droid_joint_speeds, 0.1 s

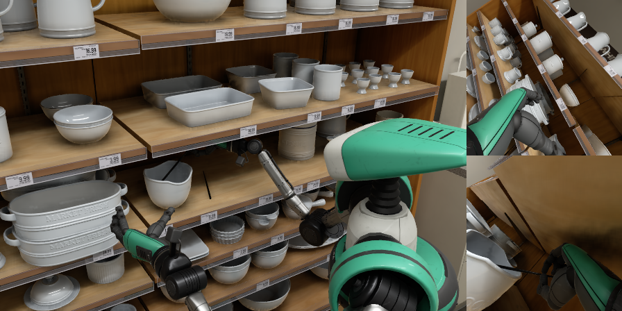R joints 28 26 21 107 48 -48 -27, 606 -405 156, 84 -2 -54, 53 17 83, 0, tips 18 36 106, 20 51 108, 7 44 67, -10 41 61, -22 41 55. L joints 35 45 -20 119 -124 25 -77, 542 97 212, 25 -95 17, -97 -25 2, 96, tips 15 12 123, 21 -106 124, 4 -106 125, -13 -107 122, -28 -104 102. Torso joints 317. Camera 146 952 760, 20 -89 -40, -97 -22 1

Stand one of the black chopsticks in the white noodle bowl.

[0.10, 0.24, -0.32, -0.03, -0.11, -0.11, -0.24, 1.00, 0.000, 0.000, 0.000, 0.000, 0.000, 0.000, 0.000, 0.000, 0.000, 0.000, 0.000, 0.000, 0.000, 0.000, 0.000, 0.00, 0.00, 0.00, 0.00, 0.00, 0.00, 0.00, 0.00, 0.000, 0.000, 0.000, 0.000, 0.000, 0.000, 0.000, 0.000, 0.000, 0.000, 0.000, 0.000, 0.000, 0.000, 0.000, 0.000]
